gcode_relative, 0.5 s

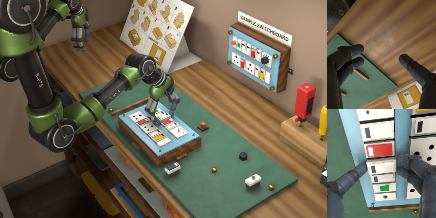R 506 -137 80, -1 -1 -100, -100 1 1, 45, tips 0 -31 145, 12 31 147, -12 31 146. L 462 386 166, 0 0 -100, 73 69 0, 56, tips 0 37 146, 12 -36 146, -12 -36 147. Base. Camera -131 -1194 1006, 42 69 -59, 83 -55 -6

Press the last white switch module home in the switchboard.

T1 G91 G1 X-32.4 Y0.8 Z20.3 A0.9 B2.8 C0.0 S56.2
T1 M100 (thumb) 0.0 -4.2 1.0
T1 M100 (index) 0.0 3.7 0.0
T1 M100 (middle) 0.0 3.2 0.0
T2 G91 G1 X0.0 Y0.0 Z0.0 A0.0 B0.0 C0.0 S56.3
